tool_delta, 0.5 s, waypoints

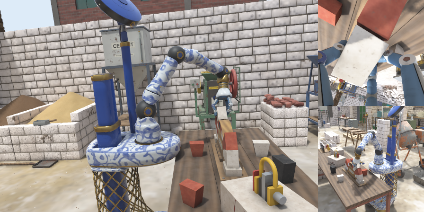R 355 316 1248, -8 90 -42, 99 3 -12, 37, tips 0 -51 148, 11 9 141, -11 9 140. Base. Camera 524, -2 19 98, 100 8 0

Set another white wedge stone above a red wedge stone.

R502499504500500500486t500529494i490481489m510481489 B500500500
